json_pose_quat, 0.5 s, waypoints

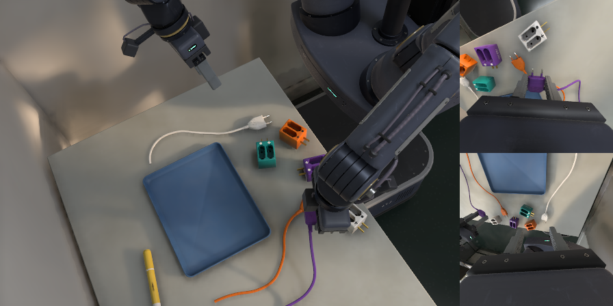R 485 46 227, -23 29 -93, 5 -95 -30, 54. L 416 363 97, 7 -11 -99, 42 91 -7, 34. Camera 636 601 955, -13 -46 -88, -89 45 -10
{"right": {"position": [0.485, 0.046, 0.227], "rotation": [0.151, -0.982, -0.040, 0.110], "gripper": 0.054}, "left": {"position": [0.416, 0.363, 0.097], "rotation": [0.047, 0.213, 0.975, -0.045], "gripper": 0.034}}

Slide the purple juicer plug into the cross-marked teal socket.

{"right": {"position": [0.476, 0.084, 0.225], "rotation": [0.334, -0.906, -0.089, 0.244], "gripper": 0.032}, "left": {"position": [0.422, 0.247, 0.133], "rotation": [0.181, 0.507, 0.821, -0.190], "gripper": 0.024}}
